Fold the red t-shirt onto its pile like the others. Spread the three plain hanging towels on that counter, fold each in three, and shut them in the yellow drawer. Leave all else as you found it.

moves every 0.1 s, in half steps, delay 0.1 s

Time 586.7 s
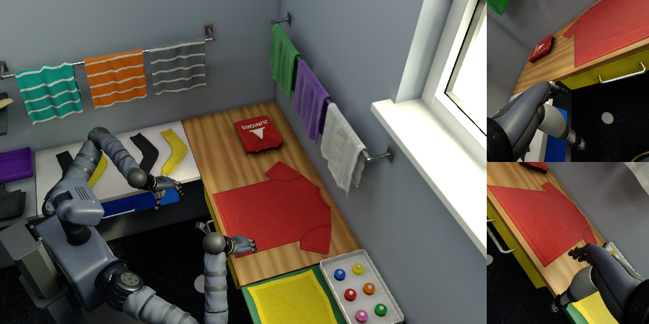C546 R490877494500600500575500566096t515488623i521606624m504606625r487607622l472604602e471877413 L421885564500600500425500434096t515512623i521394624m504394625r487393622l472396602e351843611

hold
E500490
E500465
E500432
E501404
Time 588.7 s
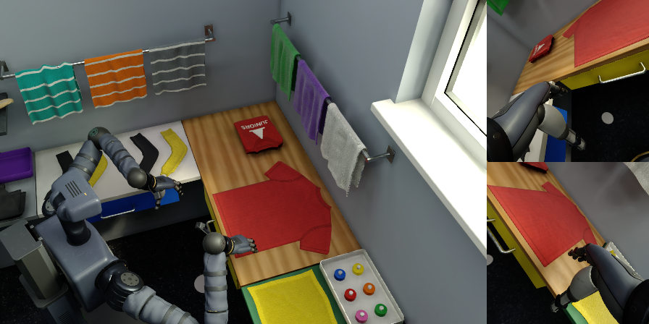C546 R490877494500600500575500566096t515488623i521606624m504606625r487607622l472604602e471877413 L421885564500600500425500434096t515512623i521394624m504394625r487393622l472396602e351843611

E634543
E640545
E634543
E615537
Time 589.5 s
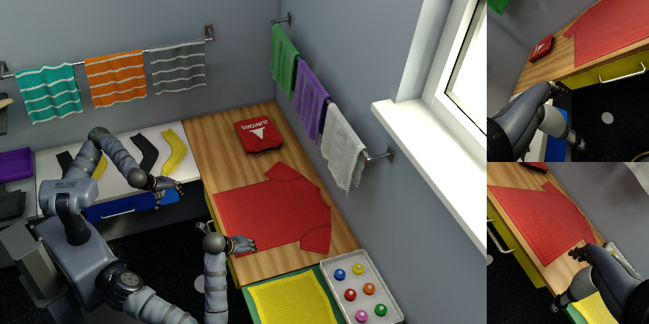C546 R490877494500600500575500566096t515488623i521606624m504606625r487607622l472604602e471877413 L421885564500600500425500434096t515512623i521394624m504394625r487393622l472396602e351843611

hold
hold
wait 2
E498500
E487500
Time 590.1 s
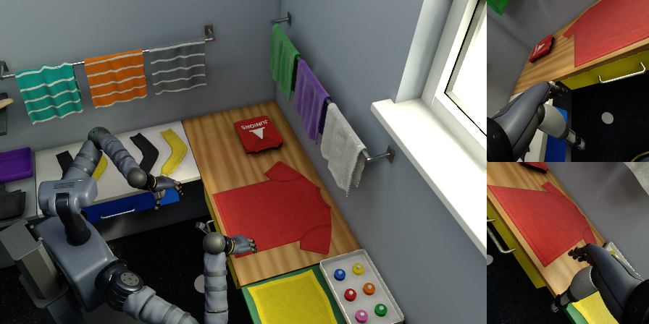C546 R490877494500600500575500566096t515488623i521606624m504606625r487607622l472604602e471877413 L421885564500600500425500434096t515512623i521394624m504394625r487393622l472396602e351843611

E466501
E439503
E411504
E385505
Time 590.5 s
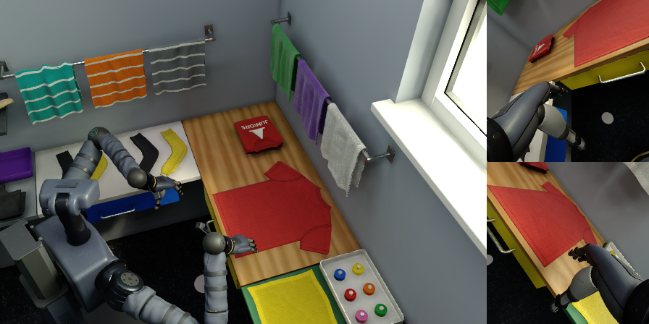C546 R490877494500600500575500566096t515488623i521606624m504606625r487607622l472604602e471877413 L421885564500600500425500434096t515512623i521394624m504394625r487393622l472396602e351843611

E364506
E348507
E337507
E332507
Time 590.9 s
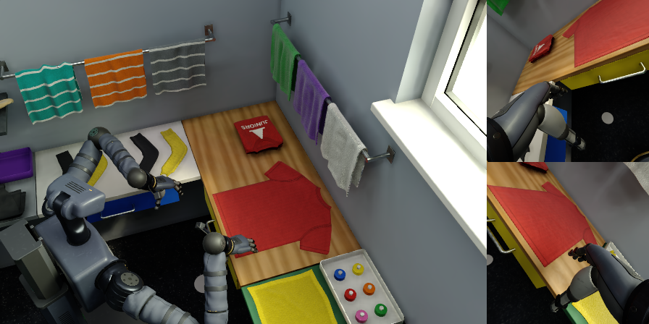C546 R490877494500600500575500566096t515488623i521606624m504606625r487607622l472604602e471877413 L421885564500600500425500434096t515512623i521394624m504394625r487393622l472396602e351843611

E333507
E340507
E353507
E371506
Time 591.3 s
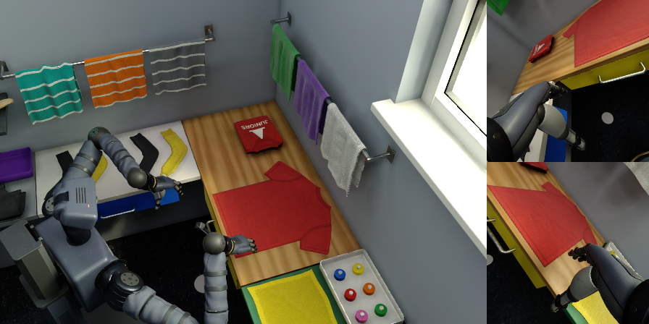C546 R490877494500600500575500566096t515488623i521606624m504606625r487607622l472604602e471877413 L421885564500600500425500434096t515512623i521394624m504394625r487393622l472396602e351843611

E395505
E422503
E452502
hold
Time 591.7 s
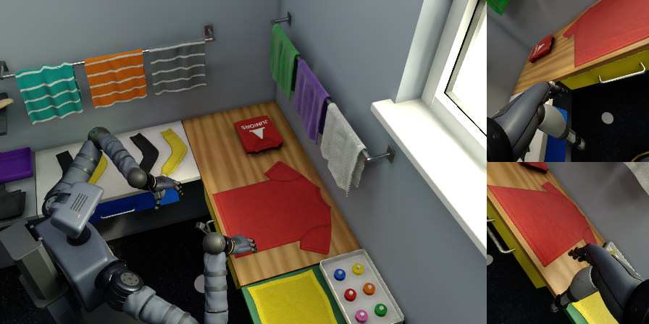C546 R490877494500600500575500566096t515488623i521606624m504606625r487607622l472604602e471877413 L421885564500600500425500434096t515512623i521394624m504394625r487393622l472396602e351843611

hold
hold
hold
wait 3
R500496500 L500496500
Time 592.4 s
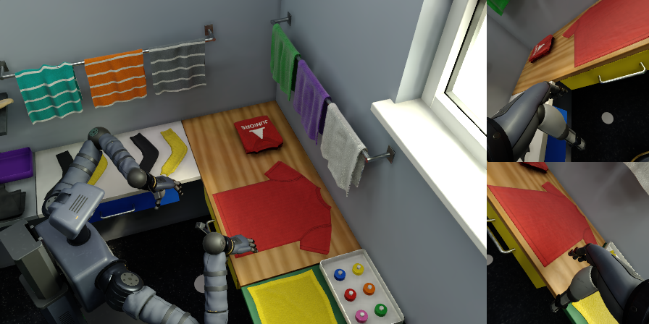C546 R490877494500600500575500566096t515488623i521606624m504606625r487607622l472604602e471877413 L421885564500600500425500434096t515512623i521394624m504394625r487393622l472396602e351843611

R500488500e500488500 L500488500e500488500
R500476500e499476498 L500476500e500476500
R500466500e499466498 L500466500e500466500
R498458501e501462502 L498458501e500460500
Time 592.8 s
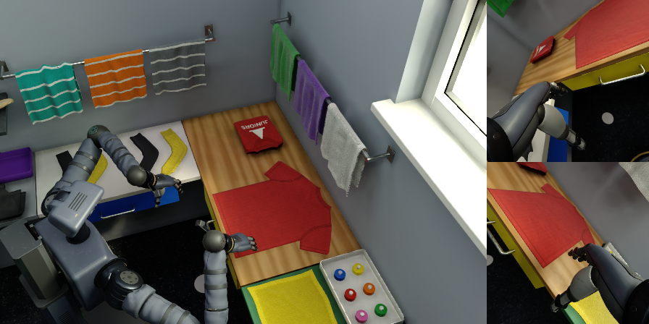C546 R490874494500600500575500566096t515488623i521606624m504606625r487607622l472604602e471874413 L421881565500600500425500434096t515512623i521394624m504394625r487393622l472396602e351840611

R498450501e504456505 L500450500e500454500
R500452500e501456504 L500452500e500456500
R500454500e501458502 L499456498e500456500
R500454500e501456502 L499456498e500456500
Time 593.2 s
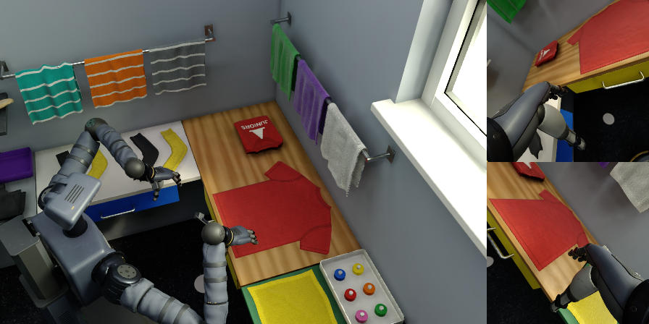C546 R490863494500600500575500566096t515488623i521606624m504606625r487607622l472604602e472865414 L421870565500600500425500434096t515512623i521394624m504394625r487393622l472396602e351830610

R500456500e500456500 L500456500e500456500
R499458498e499456498 L498458501e500458500
R499458498e499458498 L498458501e500458500
R500458500e499458498 L500458500e500458500
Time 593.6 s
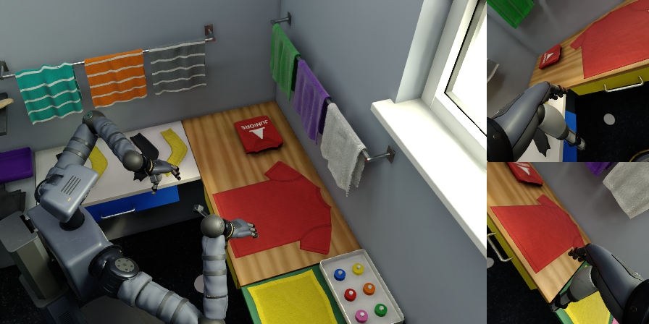C546 R490853494500600500575500566096t515488623i521606624m504606625r487607622l472604602e472855414 L421860564500600500425500434096t515512623i521394624m504394625r487393622l472396602e351821610

R500458500e500458500 L500458500e500458500
R500460500e500458500 L500460500e500458500
R498460501e500458500 L500460500e500460500
R500462500e500460500 L500460500e500462500
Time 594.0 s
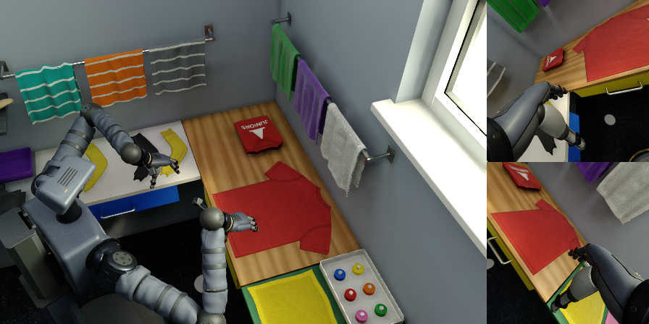C546 R490844494500600500575500566096t515488623i521606624m504606625r487607622l472604602e472846414 L421851564500600500425500434096t515512623i521394624m504394625r487393622l472396602e351811610

R500462500e500462500 L500462500e500462500
R500462500e500462500 L500462500e500462500
R500464500e500462500 L500464500e500464500
R500464500e500464500 L500466500e500466500
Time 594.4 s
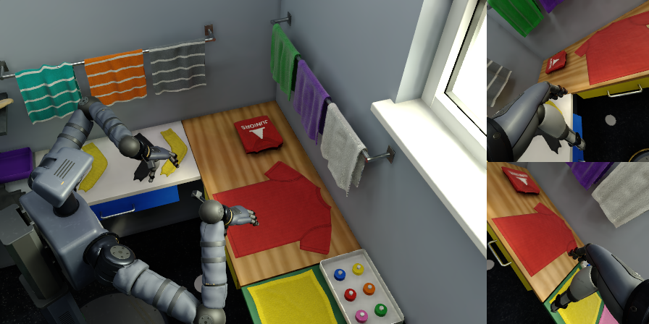C546 R490835494500600500575500566096t515488623i521606624m504606625r487607622l472604602e472837414 L421842565500600500425500434096t515512623i521394624m504394625r487393622l472396602e351802610

R500466500e500466500 L500466500e500466500
R498470501e497468499 L500470500e500468500
R498478501e496468493 L498478501e501470502
R500488500e496480493 L498488501
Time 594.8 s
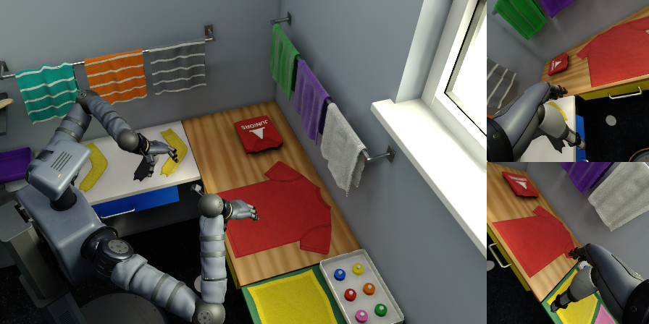C546 R490828494500600500575500566096t515488623i521606624m504606625r487607622l472604602e472830414 L421835565500600500425500434096t515512623i521394624m504394625r487393622l472396602e351795610

L500496500
hold
hold
hold
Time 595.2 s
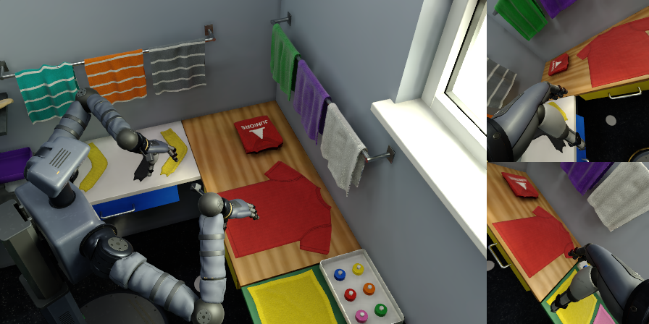C546 R490828494500600500575500566096t515488623i521606624m504606625r487607622l472604602e471827413 L421835565500600500425500434096t515512623i521394624m504394625r487393622l472396602e351793611

hold
B505500500
B518500500
B534500500
B544500500
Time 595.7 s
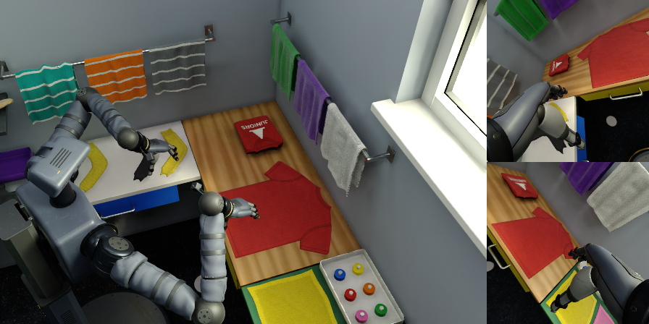C546 R492827495500600500575499566096t515488623i521606624m504606625r487607622l472604602e474827415 L422834566500600500425501434096t515512623i521394624m504394625r487393622l472396602e353793613

B545500500
B537500500
B522500499
B509500496
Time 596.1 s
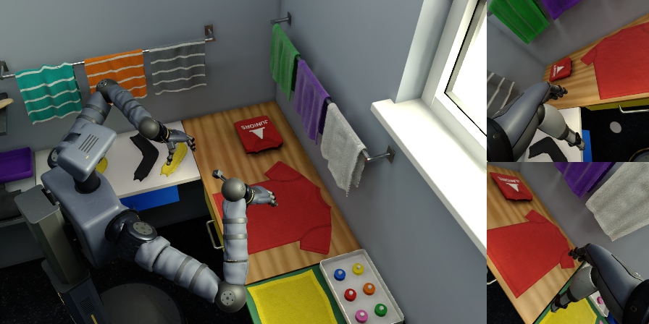C546 R508828509499600500575501566096t515488623i521606624m504606625r487607622l472604602e488827427 L438835580499600500425499434096t515512623i521394624m504394625r487393622l472396602e367793625

B509500486
B520499470
R507504502 B533499454
R515508505 L515508505 B542498443
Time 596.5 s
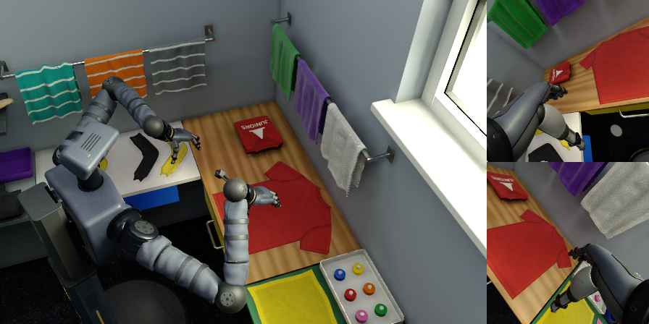C546 R510826505501600500578499563096t515488623i521606624m504606625r487607622l472604602e489827426 L444834579501600500422501438096t515512623i521394624m504394625r487393622l472396602e378793629

B547497436
R500498496 L500498496 B548497433
L497496495 B547497436
B542498442
